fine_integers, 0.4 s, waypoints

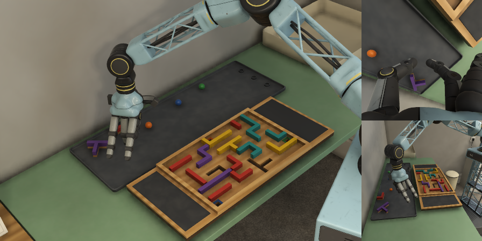R 860 -33 89, -4 9 -99, -24 97 10, 21, tips 0 -23 176, 30 124 157, 0 21 178, -30 123 159. Base. Camera -21 1083 1231, 42 -67 -61, -88 -48 -7
85952,-3300,8898,3748,-30832,-1481,2058,0,-2298,17630,3034,12424,15747,0,2089,17805,-3034,12278,15877,0,0,0

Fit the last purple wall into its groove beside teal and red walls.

97637,-2982,7423,6665,-30449,-1340,2071,0,-2313,17625,3034,12456,15720,0,2062,17798,-3034,12511,15715,7,0,-3
